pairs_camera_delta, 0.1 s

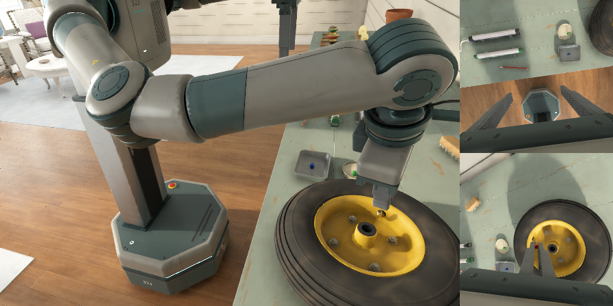R 256 74 462, 32 63 71, -54 74 -41, 10. L 160 -282 770, 7 82 57, -30 56 -77, 128. Camera 469, -7 -82 -57

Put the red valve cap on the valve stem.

R: position x=+3 y=+7 z=+9 rotation rx=+0.6 ry=-0.2 rz=+0.2 grip=-2 | L: position x=+0 y=+0 z=+0 rotation rx=-0.1 ry=+0.0 rz=+0.0
